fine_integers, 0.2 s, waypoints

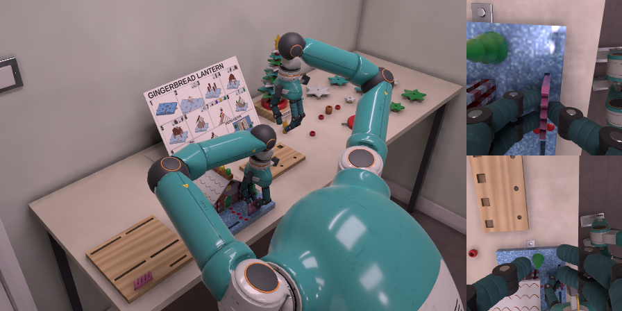R 371 -327 249, 0 0 -100, -99 17 0, 23, tips 0 -21 145, 12 19 146, -12 20 147. L 361 -169 58, 8 -1 -100, -98 17 -8, 1, tips 0 9 145, 12 -8 146, -12 -8 146. Base. Camera -187 671 937, 49 -65 -58, -80 -60 0
37078,-32730,24909,-20189,23996,1,2312,0,-2066,14525,1151,1933,14609,-1152,1978,14675,36081,-16874,5779,-19947,23582,-905,52,0,941,14464,1151,-823,14628,-1152,-820,14615,0,0,0

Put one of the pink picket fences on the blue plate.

37082,-32723,24913,-20190,23997,0,2333,0,-2077,14523,1152,1859,14637,-1151,1958,14657,36142,-16953,5292,-20005,23584,-833,0,0,-565,13751,1151,433,14089,-1151,429,14069,11,3,0
